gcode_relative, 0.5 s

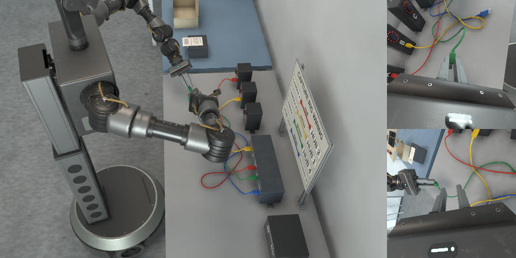R 505 -37 946, 36 65 -67, 43 -75 -50, 25. L 500 133 878, 20 -75 -63, -88 14 -45, 13. Base. Camera 68 -1086 2139, 22 59 -78, 94 -35 0

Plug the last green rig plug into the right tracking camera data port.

T2 G91 G1 X13.9 Y-46.6 Z18.1 A-2.7 B-13.1 C-14.9 S0.0
